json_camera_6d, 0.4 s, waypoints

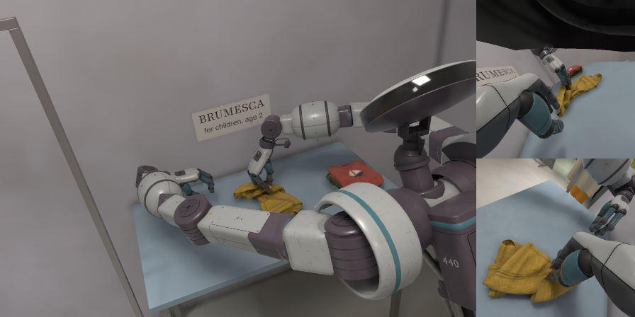R 122 108 1587, 35 73 58, -84 52 -15, 0, tips 22 50 154, 31 66 156, 6 61 154. L -134 141 1580, 58 60 56, -75 66 6, 26, tips 22 -34 153, 30 -82 154, 6 -81 154. Base. Camera 1030, -13 -84 -53
{"right": {"position": [0.122, 0.108, 1.587], "rotation": [0.414, 0.437, -0.799, -0.841, 0.520, -0.152], "gripper": 0.000, "thumb": [0.022, 0.050, 0.154], "index": [0.031, 0.066, 0.156], "middle": [0.006, 0.061, 0.154]}, "left": {"position": [-0.134, 0.141, 1.580], "rotation": [0.335, 0.450, -0.827, -0.746, 0.664, 0.059], "gripper": 0.026, "thumb": [0.022, -0.034, 0.153], "index": [0.030, -0.082, 0.154], "middle": [0.006, -0.081, 0.154]}, "base": [0.000, 0.000, 0.000]}

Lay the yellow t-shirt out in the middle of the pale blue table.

{"right": {"position": [0.169, -0.025, 1.593], "rotation": [0.727, 0.276, -0.629, -0.611, 0.678, -0.409], "gripper": 0.000, "thumb": [0.026, 0.085, 0.138], "index": [0.028, 0.041, 0.144], "middle": [0.007, 0.051, 0.148]}, "left": {"position": [-0.134, 0.141, 1.580], "rotation": [0.335, 0.451, -0.827, -0.746, 0.663, 0.059], "gripper": 0.026, "thumb": [0.021, -0.035, 0.153], "index": [0.030, -0.081, 0.155], "middle": [0.006, -0.081, 0.155]}, "base": [0.000, 0.000, 0.000]}
